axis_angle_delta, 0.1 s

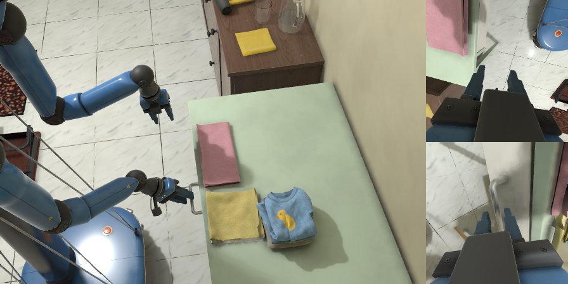R 484 -3 737, 70 -1 -71, 71 0 70, 29. L 440 238 915, 17 0 -98, -98 1 -17, 47. Base. Camera 535 -806 2172, 4 58 -81, 99 -14 -5

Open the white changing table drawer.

right position: 1.4 -0.1 -1.2; rotation: 0.18 0.97 0.19 0.1
left position: 0.0 0.0 0.0
base: 0.0 0.0 0.0
